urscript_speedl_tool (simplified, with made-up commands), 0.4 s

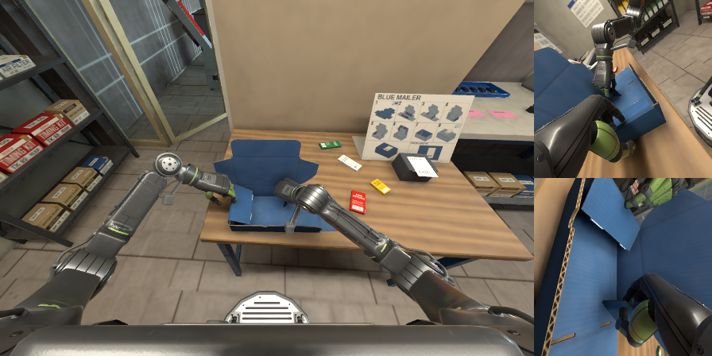R 80 585 388, 25 89 37, -82 -1 58, 0, tips 17 37 105, 19 51 108, 6 45 62, -11 43 56, -22 42 51. L -145 535 341, 15 99 2, -99 15 -3, 24, tips 15 -20 124, 15 -74 125, 6 -44 75, -10 -40 66, -22 -39 60. Base. Head 0 50. Camera 624, 0 77 64, 100 0 0

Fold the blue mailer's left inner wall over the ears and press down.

right: speedl(in_tool([0.000, 0.001, 0.001, 0.00, 0.00, 0.00]), a=5)
right: rq_move(255)
right: set_thumb([0.000, 0.000, 0.000])
right: set_index([0.000, 0.000, 0.000])
right: set_middle([0.000, 0.000, 0.000])
right: set_ring([0.000, 0.000, 0.000])
right: set_little([0.000, 0.000, 0.000])
left: speedl(in_tool([0.009, -0.012, 0.004, -0.05, -0.04, -0.31]), a=5)
left: rq_move(58)
left: set_thumb([0.000, 0.067, -0.002])
left: set_index([0.002, -0.078, -0.006])
left: set_middle([0.000, 0.000, 0.000])
left: set_ring([0.000, 0.000, 0.000])
left: set_little([0.000, 0.000, 0.000])
set_base([0.000, 0.000, 0.000])
set_head([0.00, 0.00])
